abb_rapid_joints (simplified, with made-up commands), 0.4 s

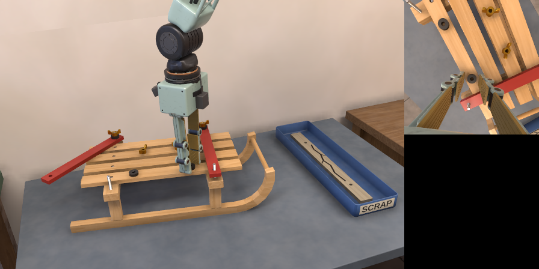R joints -20 39 111 0 31 -5, 708 242 173, 0 0 -100, 42 -91 0, 40. Torso joints 146. Base. Camera -97 773 764, 72 -52 -47, -61 -79 -5
MoveAbsJ [-19.7,38.7,110.6,-0.2,30.7,-5.3], v10, fine, tool0;
g_MoveTo 40.1;
Set_torso [146.0];
Set_base [0.0,0.0,0.0];

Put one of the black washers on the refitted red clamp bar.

MoveAbsJ [-19.7,38.8,110.6,-0.2,30.7,-5.3], v10, fine, tool0;
g_MoveTo 0.1;
